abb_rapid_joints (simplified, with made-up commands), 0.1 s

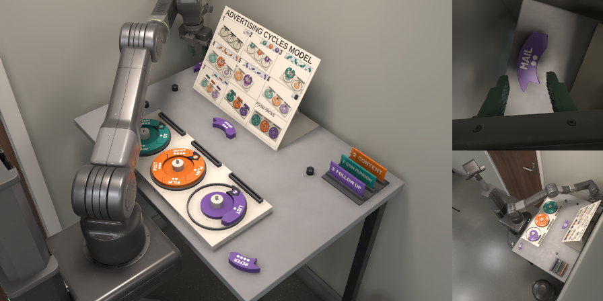R joints -44 77 15 -4 79 23, 696 499 63, 17 6 -98, 35 -93 0, 46. Torso joints 468. Base. Camera -210 -767 1040, 46 57 -68, 77 -63 0
MoveAbsJ [-43.8,77.0,15.0,-4.1,78.6,23.5], v10, fine, tool0;
g_MoveTo 46.3;
Set_torso [467.7];
Set_base [0.0,0.0,0.0];

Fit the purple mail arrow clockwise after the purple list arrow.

MoveAbsJ [-43.8,77.7,16.4,-4.2,76.5,23.7], v150, fine, tool0;
Set_base [0.0,-0.1,0.0];
